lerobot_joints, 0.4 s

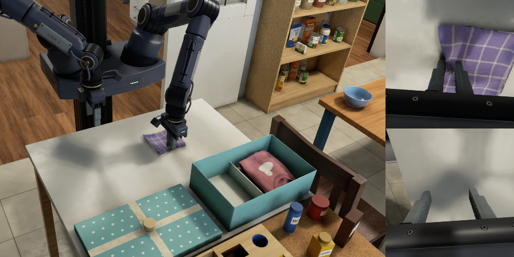R joints 33 36 48 122 -60 56 -35, 375 -188 152, -1 -1 -100, 100 1 -1, 60. L joints -6 64 9 91 -44 41 -38, 476 72 14, -6 0 -100, -100 -7 6, 15. Torso joints 563. Base. Camera 1465 -562 945, -66 48 -58, 53 84 10
{"right_j1.pos": 33.0, "right_j2.pos": 36.4, "right_j3.pos": 47.7, "right_j4.pos": 121.6, "right_j5.pos": -60.3, "right_j6.pos": 56.3, "right_j7.pos": -35.0, "right_grip.pos": 54, "left_j1.pos": -5.5, "left_j2.pos": 64.4, "left_j3.pos": 8.6, "left_j4.pos": 91.1, "left_j5.pos": -44.1, "left_j6.pos": 40.7, "left_j7.pos": -37.9, "left_grip.pos": 14, "t1.pos": 562.6, "forward.pos": 0.0, "left.pos": 0.0, "turn_left.pos": 0.0}

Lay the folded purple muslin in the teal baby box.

{"right_j1.pos": 33.0, "right_j2.pos": 36.3, "right_j3.pos": 47.7, "right_j4.pos": 121.6, "right_j5.pos": -60.2, "right_j6.pos": 56.3, "right_j7.pos": -35.0, "right_grip.pos": 54, "left_j1.pos": -5.8, "left_j2.pos": 64.2, "left_j3.pos": 8.2, "left_j4.pos": 92.3, "left_j5.pos": -44.4, "left_j6.pos": 39.8, "left_j7.pos": -37.1, "left_grip.pos": 4, "t1.pos": 562.4, "forward.pos": 0.0, "left.pos": 0.0, "turn_left.pos": 0.0}
